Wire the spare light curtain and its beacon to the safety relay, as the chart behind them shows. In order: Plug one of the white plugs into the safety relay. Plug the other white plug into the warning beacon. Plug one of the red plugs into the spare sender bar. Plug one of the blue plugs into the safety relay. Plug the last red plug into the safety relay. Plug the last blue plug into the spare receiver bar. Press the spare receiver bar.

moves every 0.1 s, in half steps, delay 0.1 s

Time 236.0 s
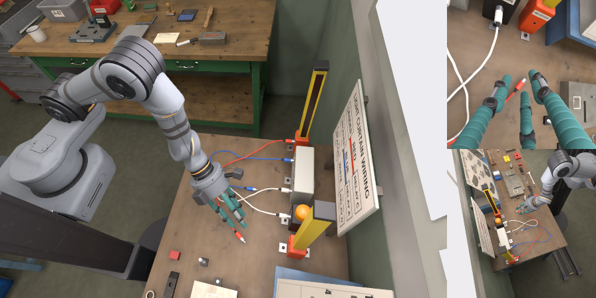C555 R486680301540580454552439440038e451562337

R491534489
R496518495
hold
hold
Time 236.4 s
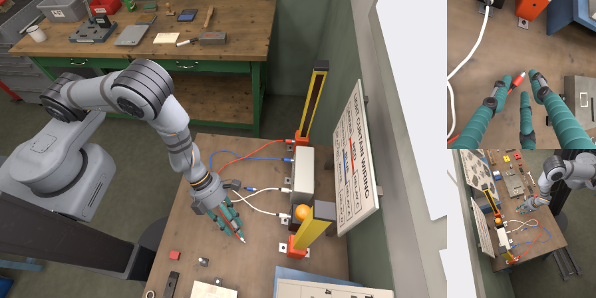C555 R484687298539579453551439439038e453570333

R500510497500500500490
R501520492
R502524490
R502524493500498500500
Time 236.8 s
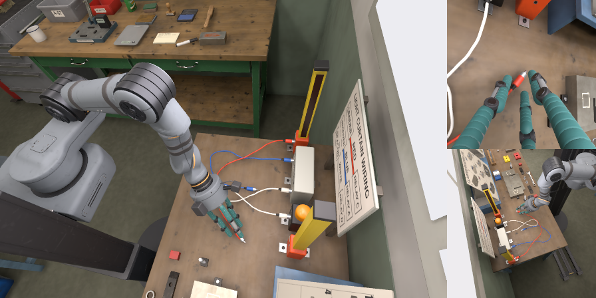C555 R484690297539579453551439439029e454573332

R500522497
R500514497
R502506499
hold
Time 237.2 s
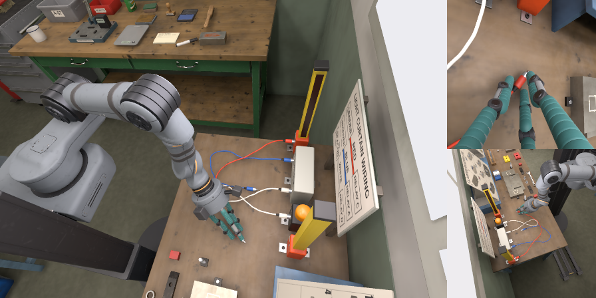C555 R485694296539579454551439439028e454576331

hold
R502502499500500500472
hold
hold
hold
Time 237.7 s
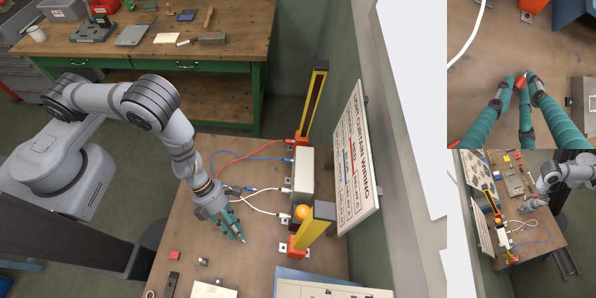C555 R485694296539580454552439439021e454576331

hold
hold
hold
hold
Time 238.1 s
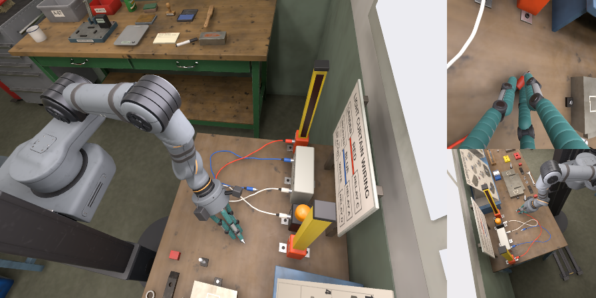C555 R485694296539579454551439439018e454576331

hold
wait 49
R501486502
R503470503
R502452506500498500500
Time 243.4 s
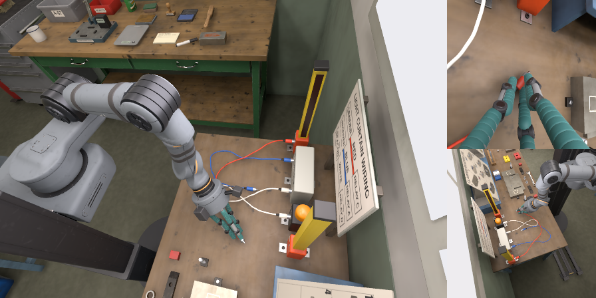C555 R485692296539579454551439440017e454573331

R508438509500494500500
R522434526500486500500
R537440545500476500500
R552464563500468500500
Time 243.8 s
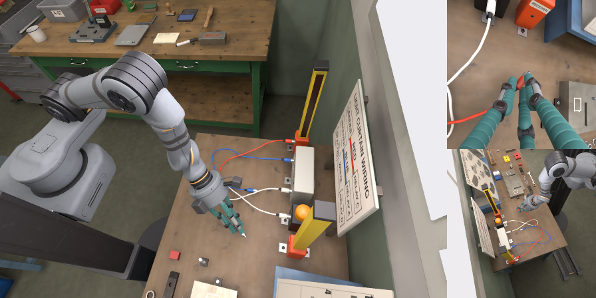C555 R488679301543579457556439443017e450560336

R560488572500464500500
R560500575500464500500
R560500575500464500500e519500523
R561498577502464499500
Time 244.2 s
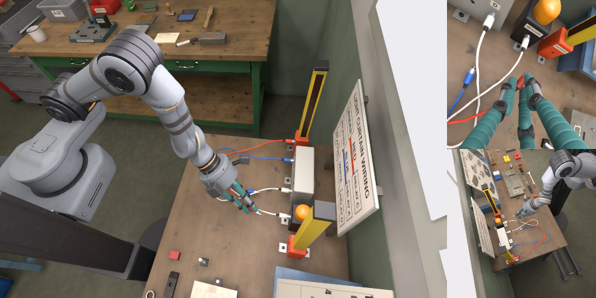C555 R500676316552580469569439460017e452559342

R562500578502464499500
R564500580502466499500
R560506575502472499500
R552518556503482500500
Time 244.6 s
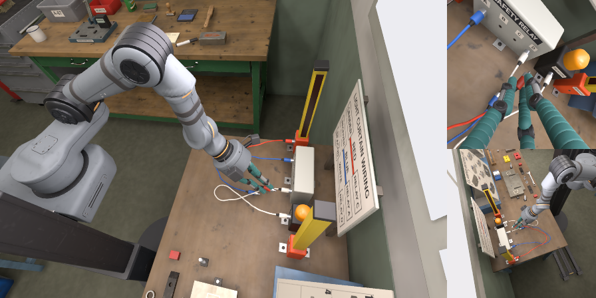C555 R512676331558579481576439476017e455560347

R542532532
R528534515500498500500
R515526503
R506514498
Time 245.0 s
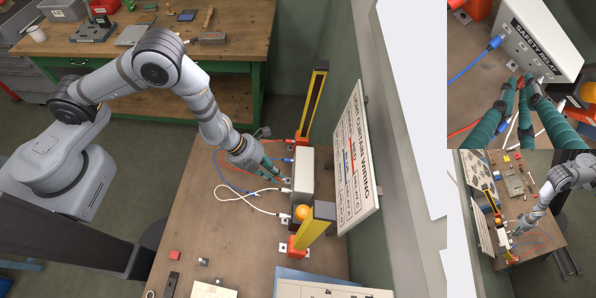C555 R522682340558580486578440482017e460568351

hold
hold
R500500500
hold
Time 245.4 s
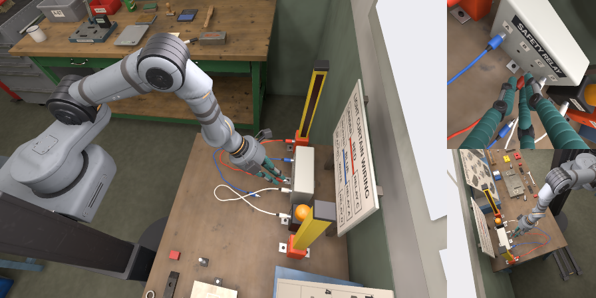C555 R522684339559580486578440482017e461568351

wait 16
R503500500500498500500
R508500501
R511500501500498500500
R511500501500498500500
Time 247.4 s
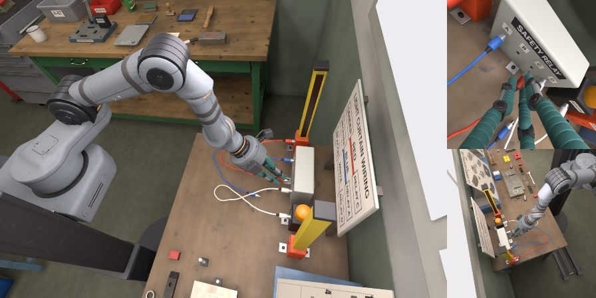C555 R524683339559580487578440483017e461569351

R510500500
R512498498500498500500
R512498498
R512500498
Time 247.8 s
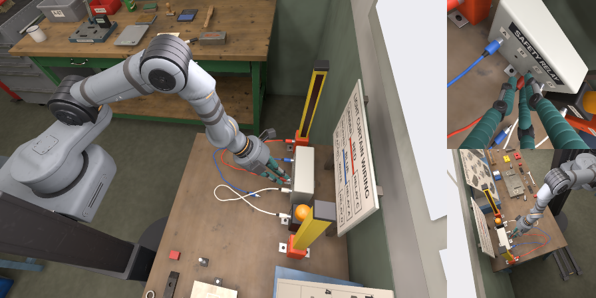C555 R526683339559580487578440484017e462569350

R513500497
R516498497
R520498496
R522498495
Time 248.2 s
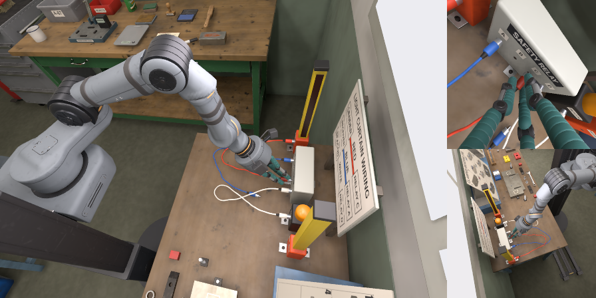C555 R527683339558581488579441484017e463569350

R526498494
R529498494
R530498493
hold
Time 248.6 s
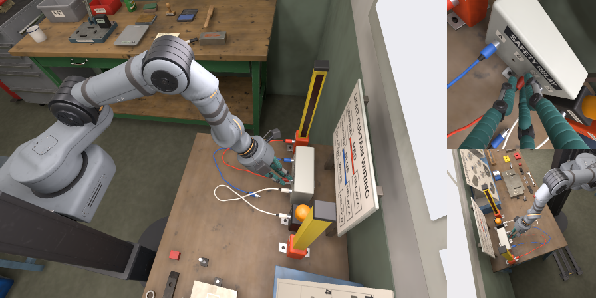C555 R528684339557581488580442483017e464570349

hold
R520496496
R516496497
R512496498
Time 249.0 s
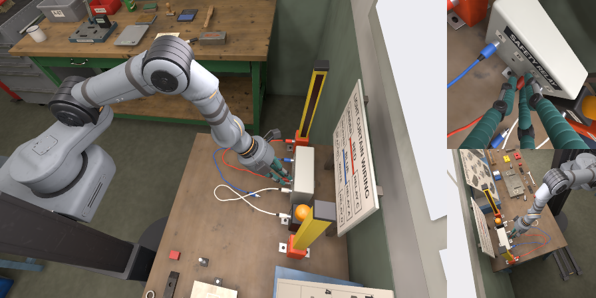C555 R528684339557581488580442484017e463569349

R506496498
R500498500
R497498500500500497500
R496498501
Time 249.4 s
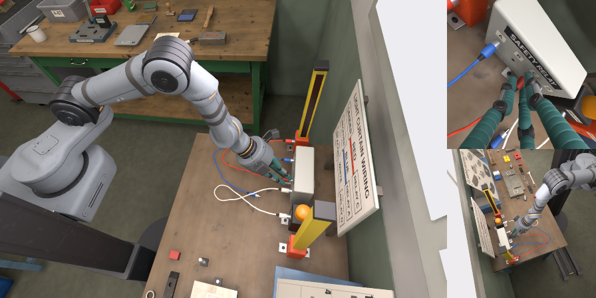C555 R528684339559580488578440484017e463570349

hold
hold
hold
hold
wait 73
